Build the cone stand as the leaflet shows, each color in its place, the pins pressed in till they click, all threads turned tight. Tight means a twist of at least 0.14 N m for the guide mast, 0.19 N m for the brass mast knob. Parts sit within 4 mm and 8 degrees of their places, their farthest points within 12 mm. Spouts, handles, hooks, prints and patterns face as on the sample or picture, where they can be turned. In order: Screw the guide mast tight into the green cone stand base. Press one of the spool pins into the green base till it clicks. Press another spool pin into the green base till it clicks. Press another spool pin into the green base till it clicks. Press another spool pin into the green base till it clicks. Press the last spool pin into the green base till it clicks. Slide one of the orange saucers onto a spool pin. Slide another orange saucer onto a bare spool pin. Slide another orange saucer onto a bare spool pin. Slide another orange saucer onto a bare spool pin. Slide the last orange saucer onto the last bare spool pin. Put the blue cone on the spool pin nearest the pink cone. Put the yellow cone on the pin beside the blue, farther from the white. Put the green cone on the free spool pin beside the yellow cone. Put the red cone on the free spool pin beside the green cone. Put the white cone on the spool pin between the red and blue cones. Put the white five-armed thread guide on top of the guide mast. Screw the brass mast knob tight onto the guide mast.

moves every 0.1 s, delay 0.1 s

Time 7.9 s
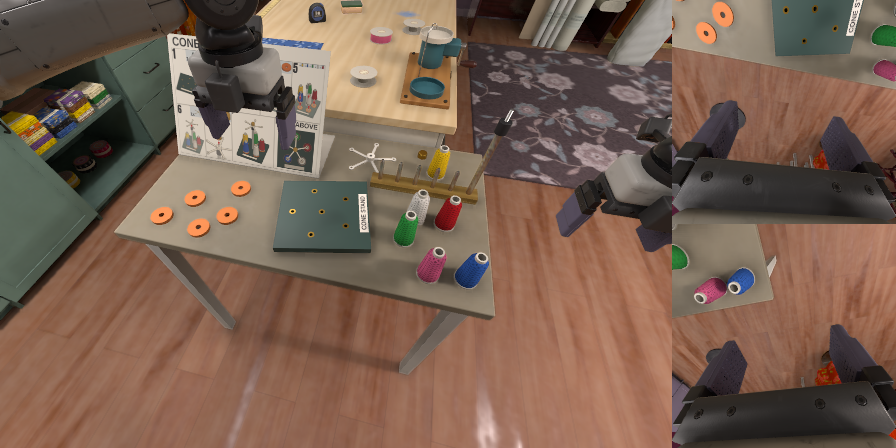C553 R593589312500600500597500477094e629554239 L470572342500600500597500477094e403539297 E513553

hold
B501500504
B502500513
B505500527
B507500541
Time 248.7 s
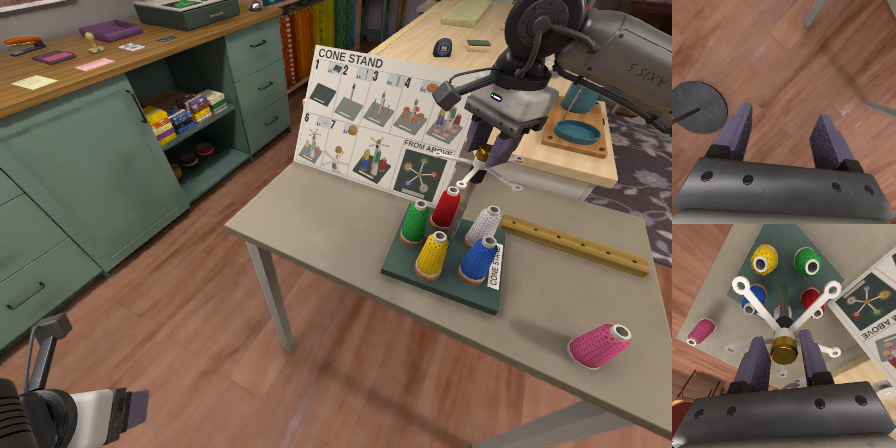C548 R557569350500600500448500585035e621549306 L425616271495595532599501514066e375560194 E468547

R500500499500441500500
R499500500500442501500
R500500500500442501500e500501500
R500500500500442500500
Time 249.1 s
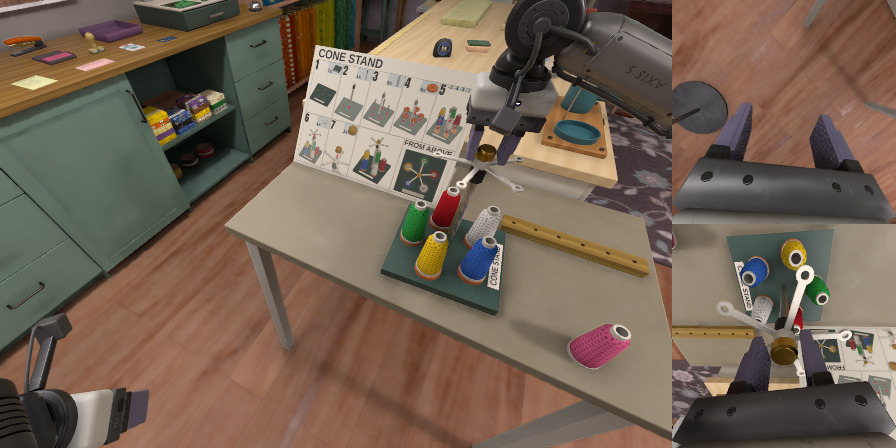C548 R557569349500600500402500519035e621550306 L425616271495595532599501514066e375560194 E468547

R500499500501441500500
R500500500501442500500
R500500500500442500500e500502501
R500501500500442500500
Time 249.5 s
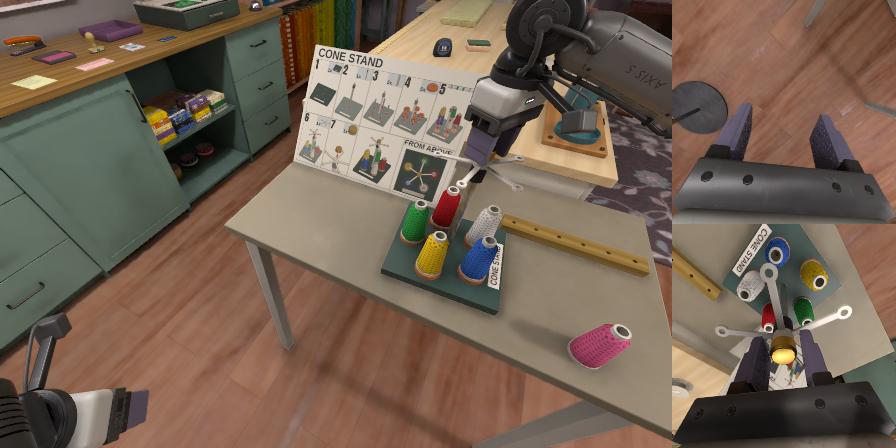C547 R559566350500600500420500441035e622548307 L426613272495595532599501514066e376557196 E468547

R500500500500441500500
R500500500500442500500e500501500
R500500500500442500500
R500499500500442501500
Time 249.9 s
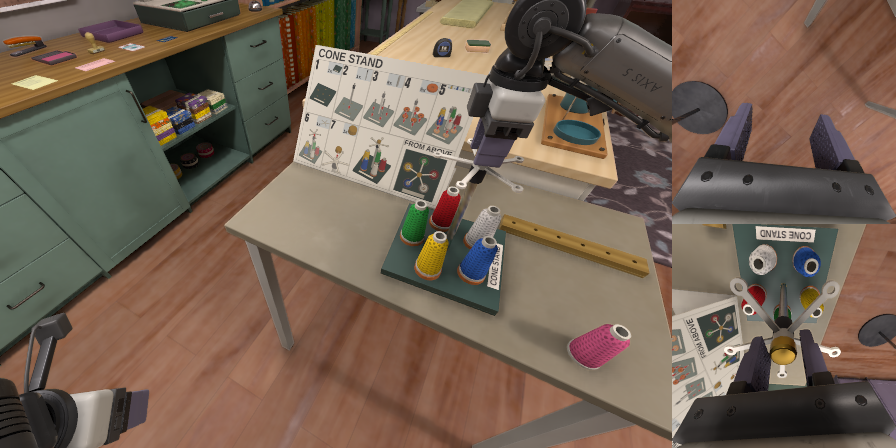C548 R557569349500600500490500400035e621552307 L425616271495595532599501514066e375560194 E468547

R500500500500442500500
R500500500500442500500e500500500
R500501500500441500500
R500500500500441500500
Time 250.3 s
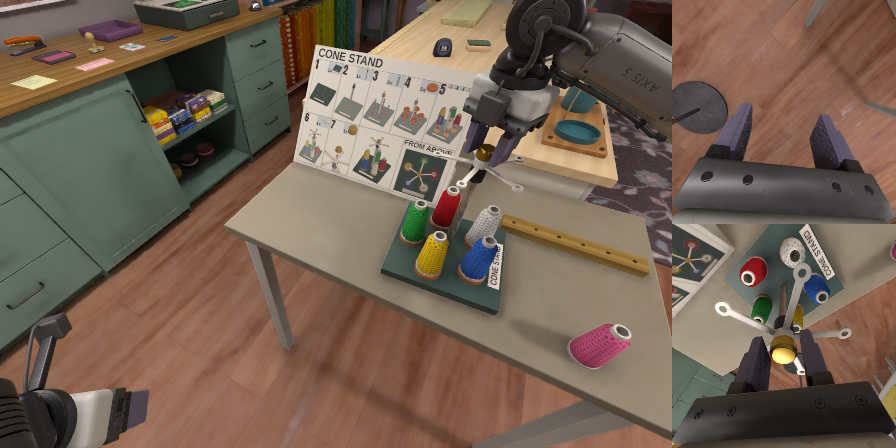C547 R559566350500600500566500425035e622550308 L426613272495595532599501514066e376558196 E468547

R500500500500442500500
R500500500500442500500e501502500
R501500500500442500500
R500500500500442501500
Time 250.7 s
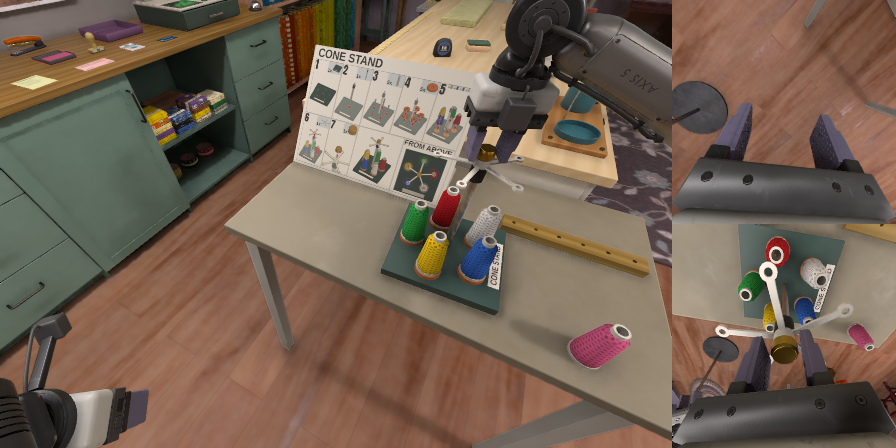C547 R559566350500600500600500499035e622551308 L426613272495595532599501514066e376557196 E468547

R500500500500442500500e500501500
R500500500501454500500
R500499500501476500500
R500500500500493500500
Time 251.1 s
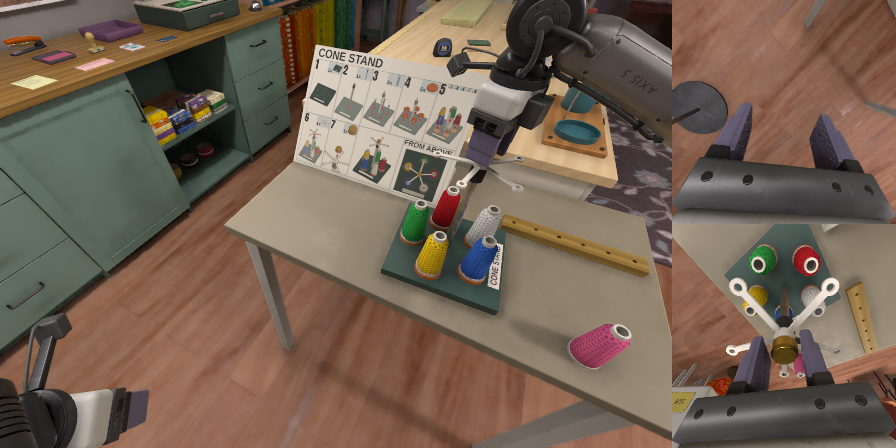C547 R559566350500600500572500569035e622551308 L426613272495595532599501514066e376558196 E468547

hold
R500500500500500500487
hold
hold
hold
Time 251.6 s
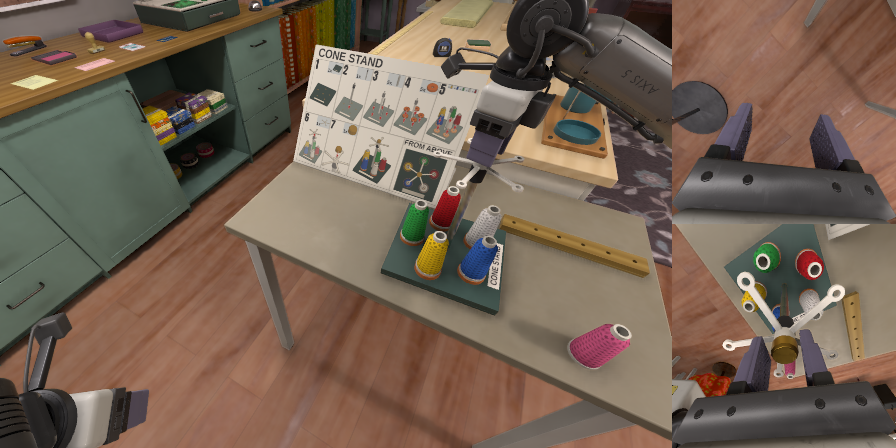C547 R559566350500600500567500574035e622551308 L426613272495595532599501514066e376558196 E468547

hold
hold
R500500500500513500500
R500500500499535500495
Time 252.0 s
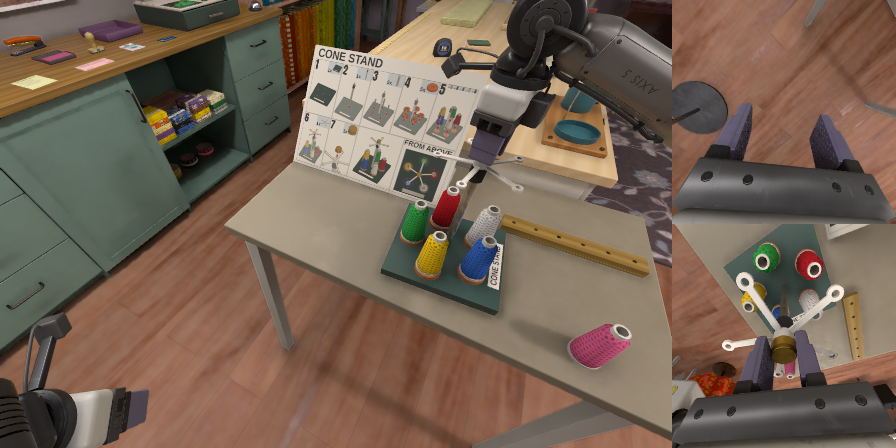C547 R559566350500600500567500574027e622551308 L426613272495595532599501514066e376558196 E468547

R500501500499551500500e500496499
R500501500499557500500
R500501500499558500500
R500501500499559500500
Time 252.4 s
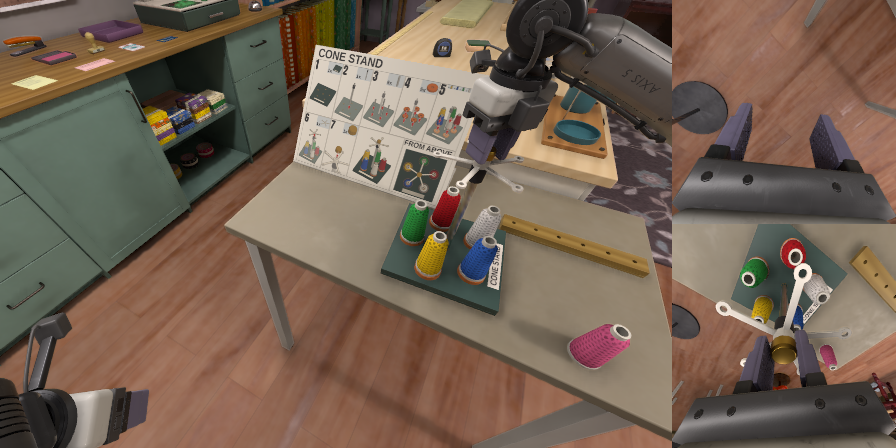C547 R559566350500600500598500521027e622551308 L426613272495595532599501514066e376558196 E468547

R500501500499559500500
R500501500499558500500e501496498
R500501500499558500500
R500501499499558500500
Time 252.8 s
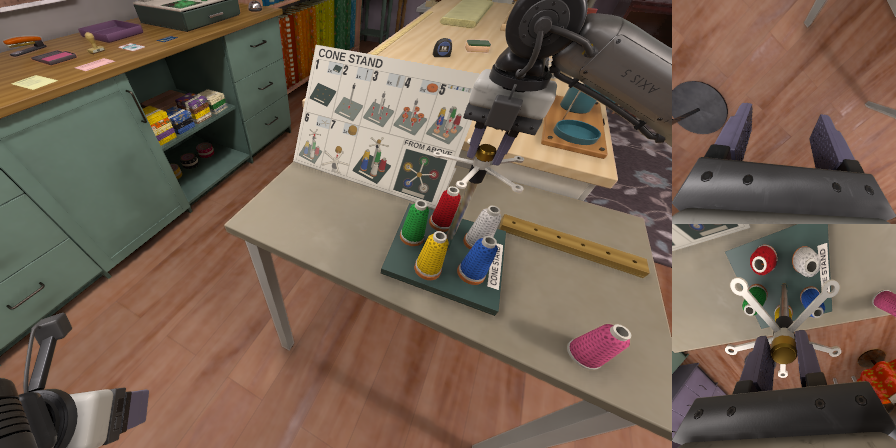C547 R559566350500600500581500441027e622550308 L426613272495595532599501514066e376558196 E468547

R500501499499559500500
R500501500500559501500e501496498
R500501500499558501500
R500501500499558501500
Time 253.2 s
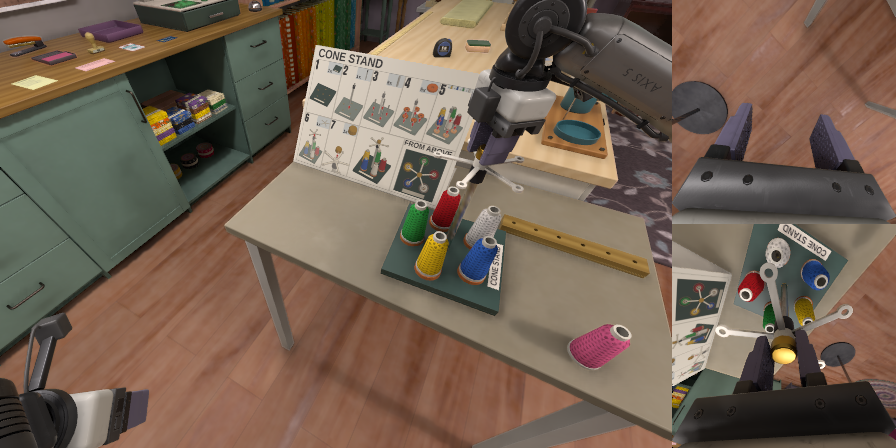C547 R559566350500600500511500401027e622549307 L426613272495595532599501514066e376558196 E468547

R500501499500558500500
R500501499500558500500
R500501500499558501500e501497498
R500501499500559501500
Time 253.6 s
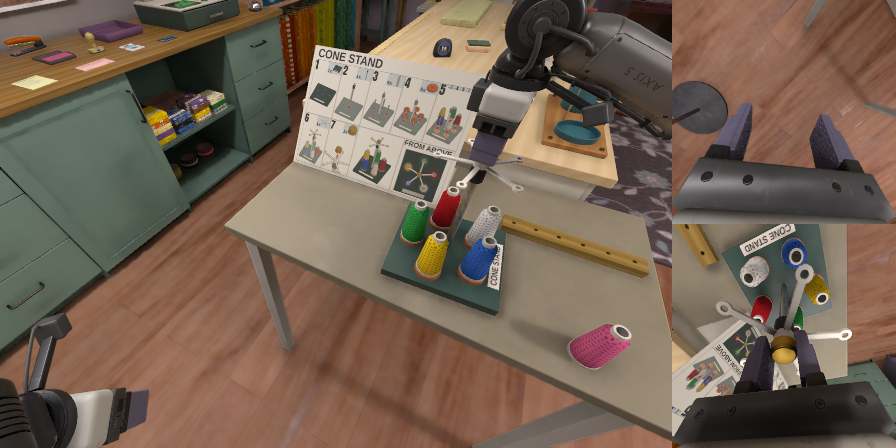C548 R557569350500600500435500424027e621551307 L425616271495595532599501514066e375560194 E468547

R500501499500559500500
R500501500500558501500
R500501499500558501500e501496498
R499501499500558501500
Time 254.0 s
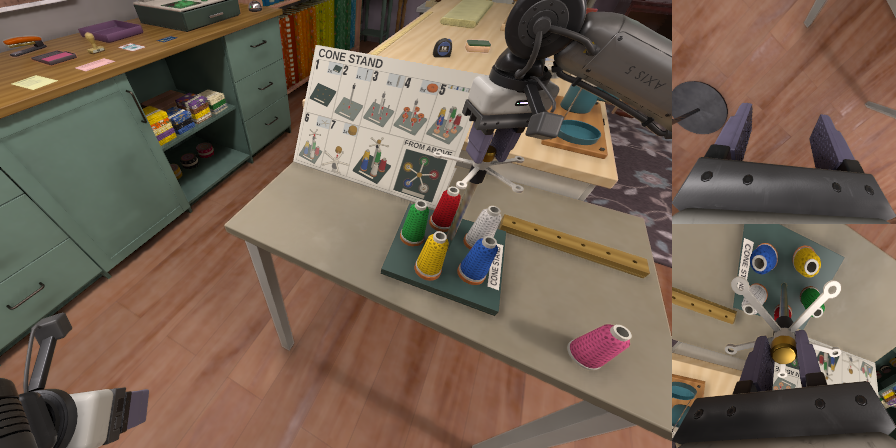C547 R559566350500600500400500499027e623548307 L426613272495595532599501514066e376558196 E468547

R499501499500558501500
R499501499500558501500
R500501500500559501500e501497498
R500501500500559501500
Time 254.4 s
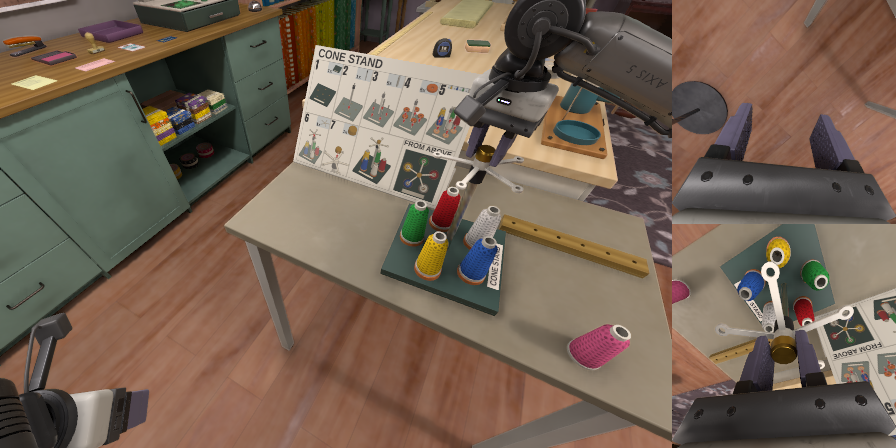C548 R557569350500600500431500572027e621549306 L425616271495595532599501514066e375560194 E468547

R499501499500558500500
R499501499500558500500
R500501500500546501500e501497498
R500501500500524500500
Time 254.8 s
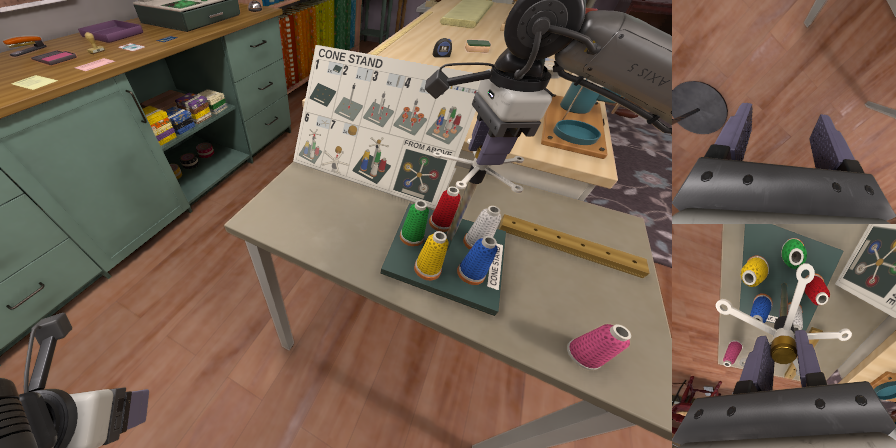C547 R559566350500600500508500600027e623545306 L426613272495595532599501514066e376558196 E468547

hold
hold
R499501500500500500510
R499501500500500500508
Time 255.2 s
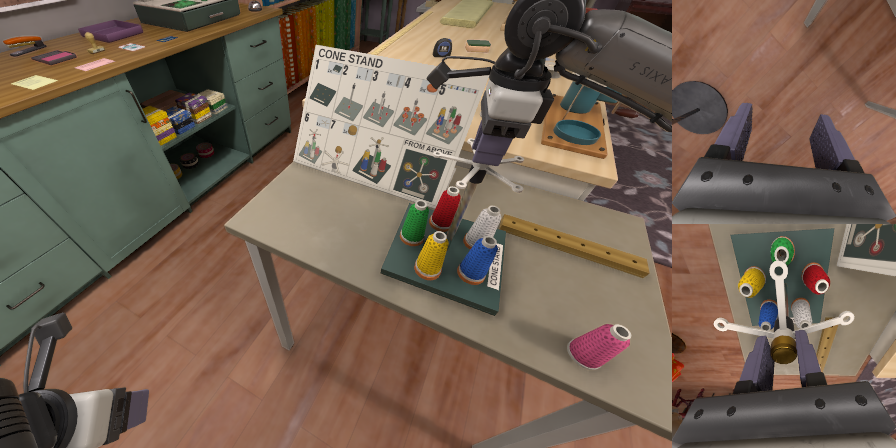C547 R559566350500600500529500596027e623544305 L426613272495595532599501514066e376558196 E468547

hold
hold
hold
hold
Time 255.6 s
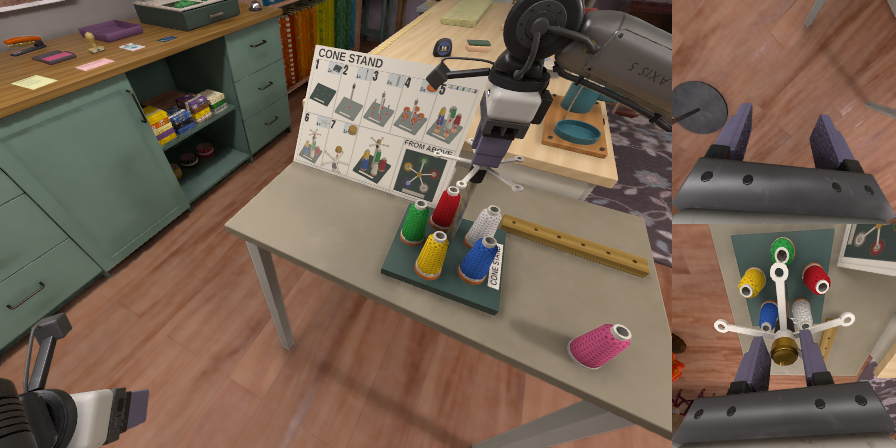C547 R559567350500600500529500596035e623544305 L426613272495595532599501514066e376558196 E468547

R501499500500495501500
R500500500500476501500
R500500500500456500500
R500500500501445500500
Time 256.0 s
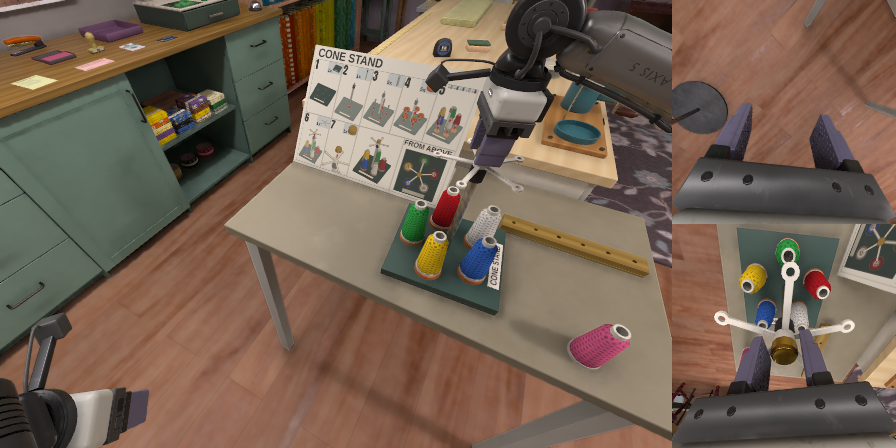C547 R559567350499600500507500600035e623545305 L426613272495595532599501514066e376558196 E468547

R500500500501442500500e500502501
R500500500500441500500
R500500500500441500500
R500500500500442500500e500503501
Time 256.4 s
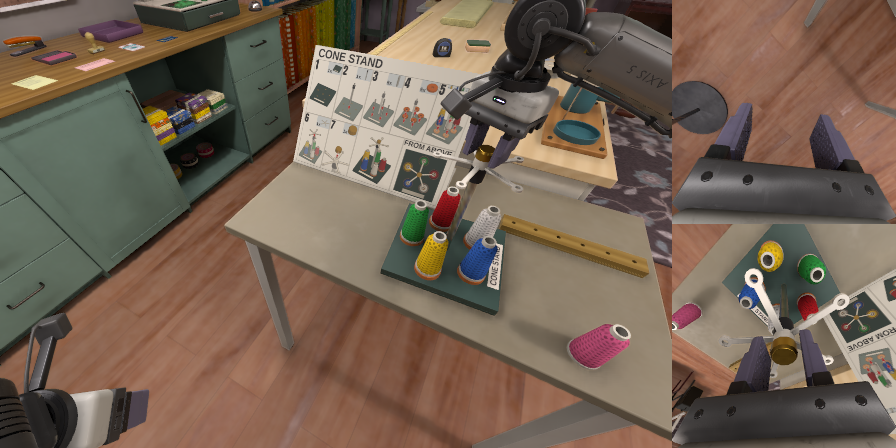C548 R557569350500600500431500573035e622549306 L425616271495595532599501514066e375560194 E468547

R500500499501442500500
R500500500501442500500
R500500500500442500500e500501500
R500500500500442500500
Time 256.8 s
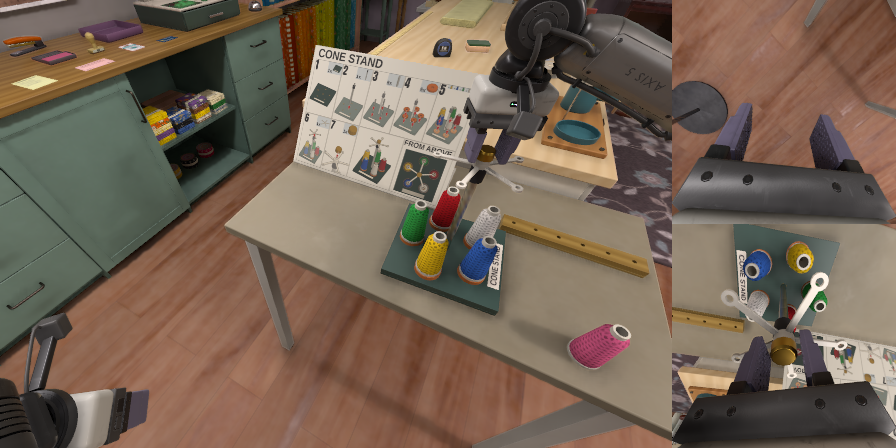C548 R557569350500600500400500498035e621550306 L425616271495595532599501514066e375560194 E468547

R500499500500441500500
R500500500500441500500
R500500500500442500500e500502501
R500500500500442500500
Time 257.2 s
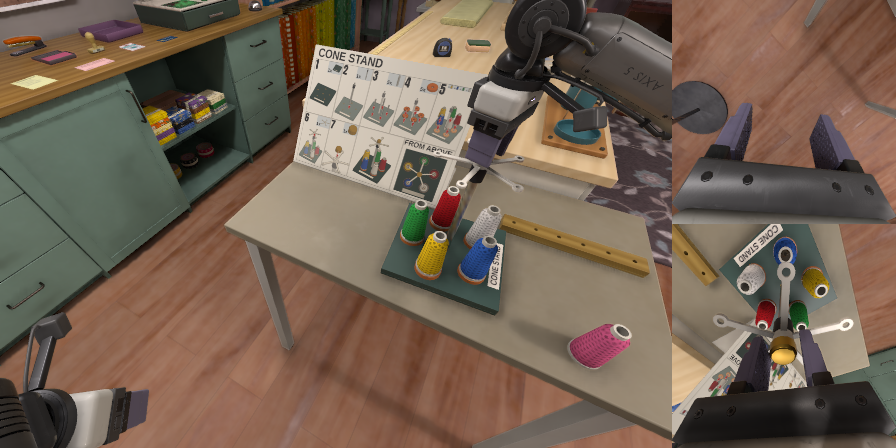C547 R559566350500600500434499425035e622549307 L426613272495595532599501514066e376558196 E468547

R500500500500442500500e501499499
R500501500500442500500
R500500500500442501500
R500500500500442501500
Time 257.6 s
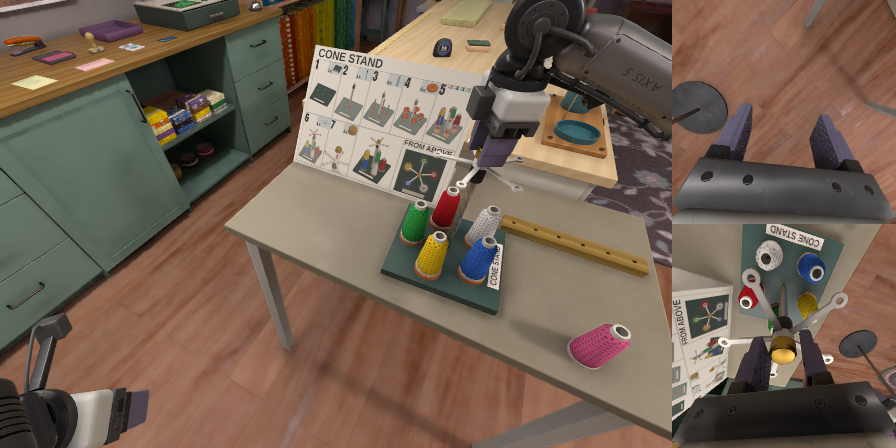C548 R557569349500600500511500401035e621551307 L425616271495595532599501514066e375560194 E468547

R500500500501442500500
R500500500501441500500e500500500
R500500500500442500500
R500499500500442500500
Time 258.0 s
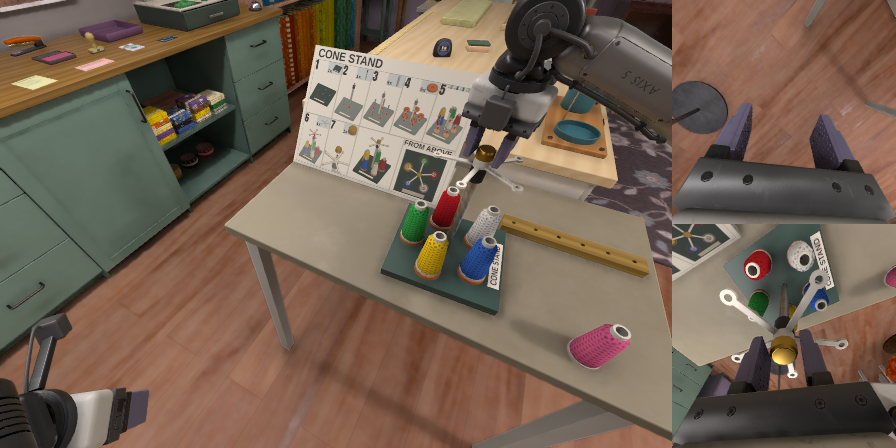C548 R557569349499600500581501442035e621553308 L425616271495595532599501514066e375560194 E468547

R500500500500442500500
R500500500500441500500e500500500
R500500500500442500500
R500500500500442500500
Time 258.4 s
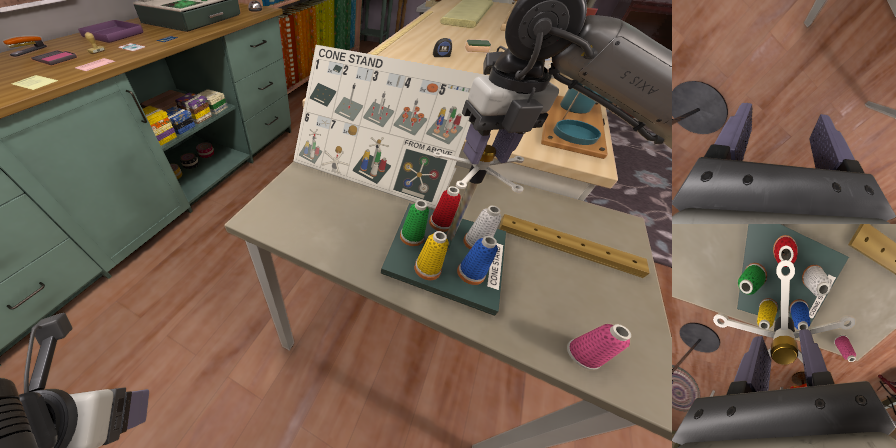C548 R557569349500600500598500521035e621554308 L425616271495595532599501514066e375560194 E468547

R500501500500445500500
R500500500500464500500
hold
hold
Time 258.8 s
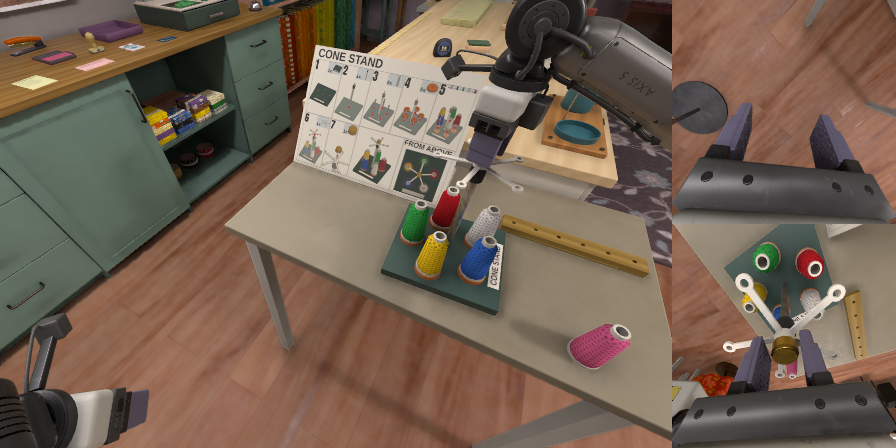C548 R557569349500600499567501574035e621555308 L425616271495595532599501514066e375560194 E468547

R500500500500500500488
hold
hold
hold
hold
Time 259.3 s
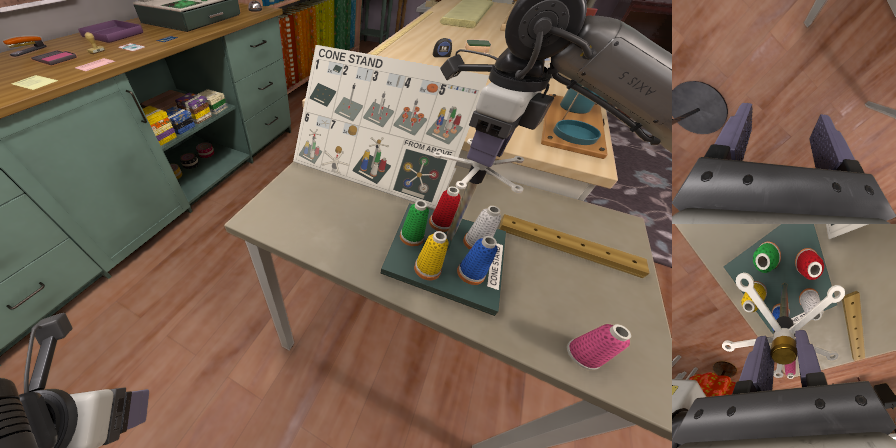C548 R557569350500600499567501574027e621555308 L425616271495595532599501514066e375560194 E468547

hold
R500500500500504500496
R500500500500523500500e501496498
R500501500500544500500
R500501500500556500500
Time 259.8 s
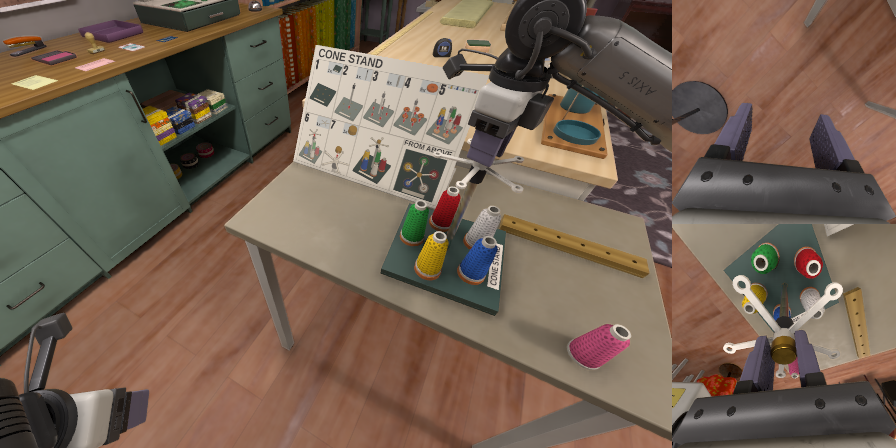C548 R557569350500600499576501565026e621554308 L425616271495595532599501514066e375560194 E468547

R500501500500558500500
R500501500500558500500
R500501500500559500500e501496498
R500501500500559500500
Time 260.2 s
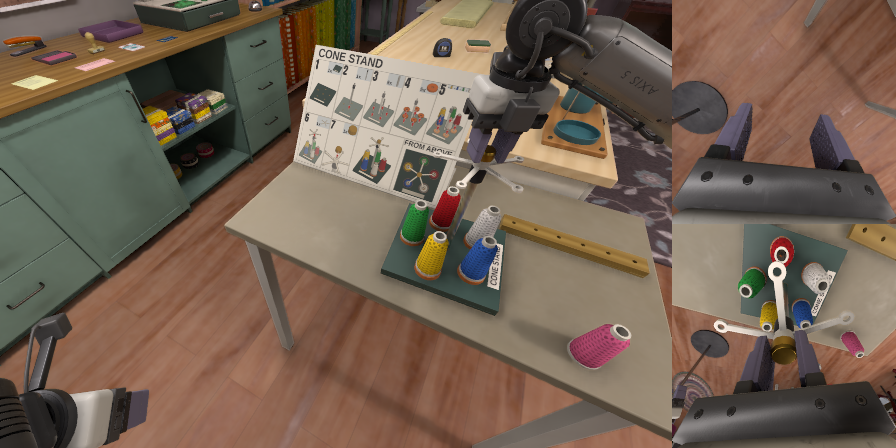C547 R559567350499600500599501490026e622551308 L426613272495595532599501514066e376558196 E468547

R500501499500558500500
R500501499499558500500
R500501500499558500500e500497499
R500501500499559500500
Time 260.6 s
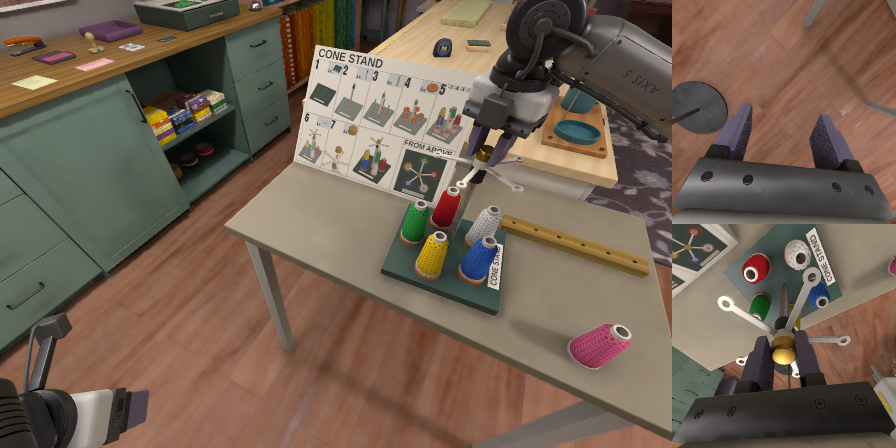C547 R559567350500600500559501419026e622550308 L426613272495595532599501514066e376558196 E468547

R500501499499559500500
R500501499499558500500
R500501499499558500500e500496499
R500501500499558500500
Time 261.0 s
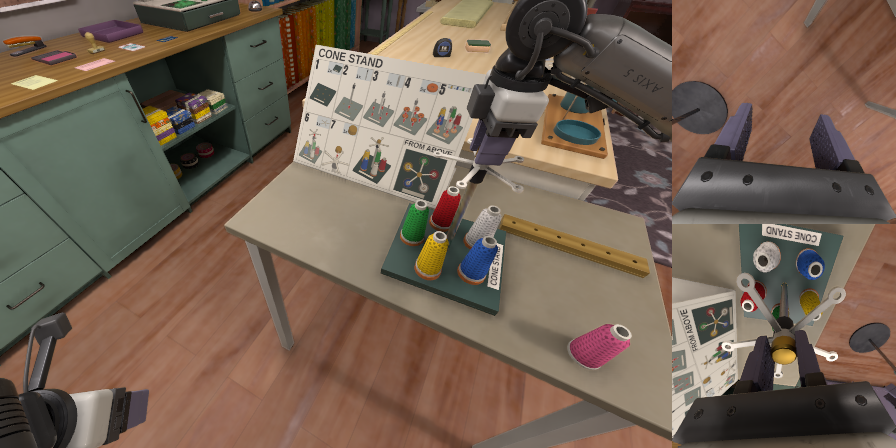C547 R559567350500600501480500402026e622550307 L426613272495595532599501514066e376558196 E468547

R500501499499558500500
R500501499499558500500
R500501499499559501500e501496498
R500501500499559501500
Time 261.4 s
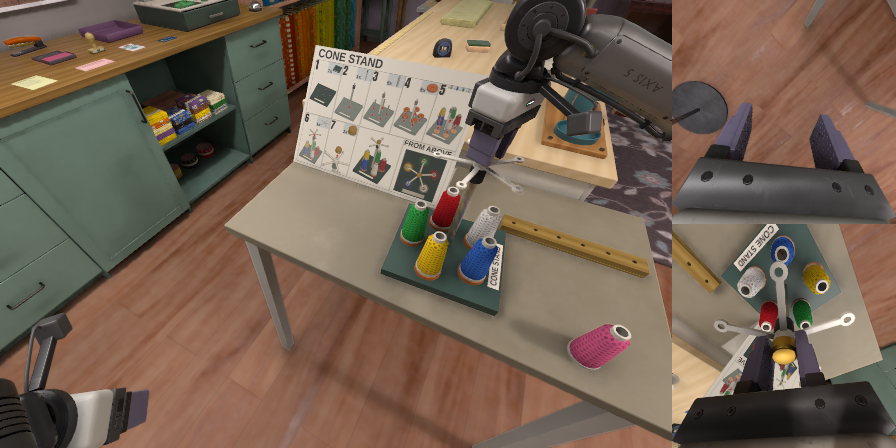C548 R558569350500600500415500448026e621551307 L425616271495595532599501514066e375560194 E468547

R499501500499558501500
R499501499499558501500
R500501499500558501500e501497498
R500501500500559501500
